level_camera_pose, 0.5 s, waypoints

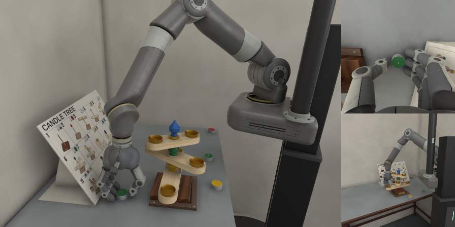R -145 519 657, -3 100 1, -99 -3 11, 35, tips 0 -29 176, 30 27 178, 0 29 179, -30 27 178. Base. Camera 544, 1 34 94, 100 -3 0
R464630414497600501401497511035t500500500i500500500m500500500r500500500 B500500500

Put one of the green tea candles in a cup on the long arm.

R463622414497600501401497511032m500496499
